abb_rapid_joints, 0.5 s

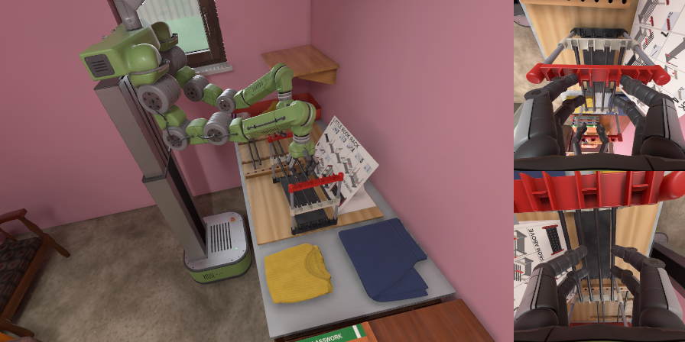R joints 21 5 80 21 129 136 -72, 539 -375 292, 0 0 -100, -100 0 0, 33, tips 19 -24 146, 18 25 146, -18 25 147, -18 -25 147. L joints -29 36 20 65 136 146 -22, 558 -135 323, 1 -29 -96, 100 2 1, 58, tips 18 36 147, 18 -37 146, -18 -30 146, -18 30 146. Torso joints 829. Base. Camera 323 -1078 952, 4 75 -66, 98 -17 -13
T_ROB_R: MoveAbsJ [21.2,5.3,80.3,21.4,129.1,136.0,-71.9], vmax, fine, tool0;
T_ROB_R: g_MoveTo 33.0;
T_ROB_R: Set_thumb [18.8,-24.4,146.1];
T_ROB_R: Set_index [18.4,24.6,146.2];
T_ROB_R: Set_middle [-18.4,25.1,146.9];
T_ROB_R: Set_ring [-18.4,-25.0,146.8];
T_ROB_L: MoveAbsJ [-28.8,36.0,20.3,65.5,136.4,146.3,-22.2], vmax, fine, tool0;
T_ROB_L: g_MoveTo 57.7;
T_ROB_L: Set_thumb [18.4,36.4,146.6];
T_ROB_L: Set_index [18.4,-37.4,146.5];
T_ROB_L: Set_middle [-18.4,-29.9,146.0];
T_ROB_L: Set_ring [-18.4,30.1,146.0];
Set_torso [829.0];
Set_base [0.0,0.0,0.0];

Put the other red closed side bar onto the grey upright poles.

T_ROB_R: MoveAbsJ [21.1,5.2,80.5,21.4,129.0,136.1,-71.9], vmax, fine, tool0;
T_ROB_R: g_MoveTo 17.6;
T_ROB_R: Set_thumb [18.8,-16.4,145.9];
T_ROB_R: Set_index [18.4,14.9,145.5];
T_ROB_R: Set_middle [-18.4,14.7,145.5];
T_ROB_R: Set_ring [-18.4,-14.8,145.3];
T_ROB_L: MoveAbsJ [-28.8,36.0,20.5,65.4,136.2,146.7,-22.5], vmax, fine, tool0;
T_ROB_L: g_MoveTo 60.7;
T_ROB_L: Set_thumb [18.4,37.5,146.5];
T_ROB_L: Set_index [18.4,-39.4,146.4];
T_ROB_L: Set_middle [-18.4,-32.0,146.0];
T_ROB_L: Set_ring [-18.4,31.2,146.0];
Set_base [-0.1,0.0,0.0];
